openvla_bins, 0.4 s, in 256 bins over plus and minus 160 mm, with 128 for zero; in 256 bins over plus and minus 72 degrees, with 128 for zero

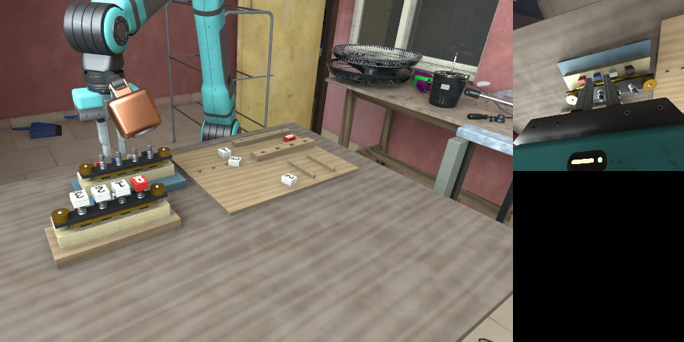R -282 -45 737, -5 88 47, 82 -23 52, 19. Camera 402, 5 -88 -47

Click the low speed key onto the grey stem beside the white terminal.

188 93 157 125 178 155 45
